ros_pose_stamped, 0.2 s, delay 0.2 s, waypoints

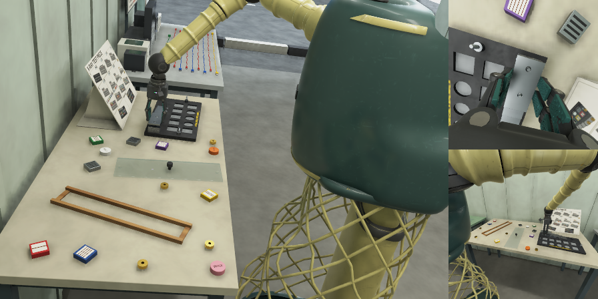R 749 -381 72, 0 0 -100, 98 19 0, 50. Base. Camera 232 1157 835, 12 -87 -48, -97 -20 13
pose: {position: {x: 0.7488, y: -0.3806, z: 0.0721}, orientation: {x: -0.637, y: -0.771, z: 0.000, w: 0.002}}
gripper: {position: 0.0497}
base: {forward: 0.0000, left: 0.0000, turn_left: 0.000}

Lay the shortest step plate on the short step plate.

pose: {position: {x: 0.7487, y: -0.3812, z: 0.0629}, orientation: {x: -0.635, y: -0.773, z: 0.001, w: 0.001}}
gripper: {position: 0.0379}
